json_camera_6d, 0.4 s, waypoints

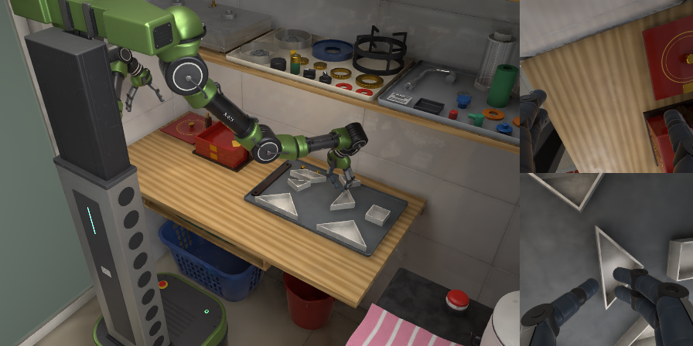R 308 49 1805, 14 86 49, 80 19 -57, 16, tips 0 -17 146, 12 16 146, -12 16 147. L -489 -298 2019, 0 81 59, 86 -31 41, 126, tips 0 75 145, 12 -74 147, -12 -74 147. Base. Camera 1183, -1 -81 -59
{"right": {"position": [0.308, 0.049, 1.805], "rotation": [0.581, -0.478, 0.659, 0.801, 0.192, -0.567], "gripper": 0.016, "thumb": [0.000, -0.017, 0.146], "index": [0.012, 0.016, 0.146], "middle": [-0.012, 0.016, 0.147]}, "left": {"position": [-0.489, -0.298, 2.019], "rotation": [-0.517, -0.504, 0.692, 0.856, -0.308, 0.415], "gripper": 0.126, "thumb": [0.000, 0.075, 0.145], "index": [0.012, -0.074, 0.147], "middle": [-0.012, -0.074, 0.147]}, "base": [0.000, 0.000, 0.000]}

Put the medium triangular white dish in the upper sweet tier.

{"right": {"position": [0.308, 0.091, 1.830], "rotation": [0.582, -0.477, 0.658, 0.800, 0.191, -0.569], "gripper": 0.015, "thumb": [0.000, -0.017, 0.145], "index": [0.012, 0.016, 0.147], "middle": [-0.012, 0.016, 0.146]}, "left": {"position": [-0.489, -0.298, 2.019], "rotation": [-0.517, -0.503, 0.693, 0.856, -0.308, 0.415], "gripper": 0.126, "thumb": [0.000, 0.075, 0.145], "index": [0.012, -0.074, 0.147], "middle": [-0.012, -0.074, 0.147]}, "base": [0.000, 0.000, 0.000]}
